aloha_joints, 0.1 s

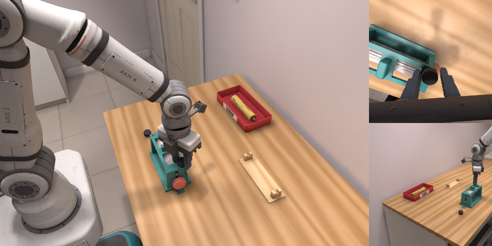R joints 12 10 128 0 42 141, 436 -77 106, 1 0 -100, 45 -89 0, 33. Torso joints 421. Base. Camera 258 -594 750, 26 69 -68, 91 -41 -7
[0.205, 0.175, 2.234, 0.004, 0.728, 2.466, 0.30, 0.421, 0.000, 0.000, 0.000]

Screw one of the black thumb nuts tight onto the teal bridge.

[0.205, 0.174, 2.235, 0.004, 0.728, 2.408, 0.37, 0.421, 0.000, 0.000, 0.000]
